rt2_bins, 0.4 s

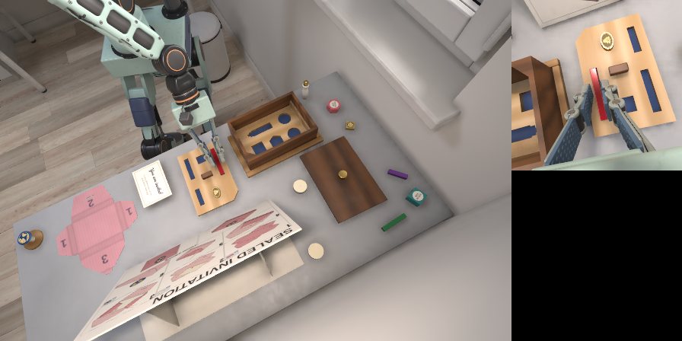R 445 231 35, 51 16 -85, 31 -95 0, 17. Base. Camera 810 380 748, -39 -5 -92, 10 99 -9

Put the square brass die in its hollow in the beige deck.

0 125 146 175 128 127 140 224 128 128 128
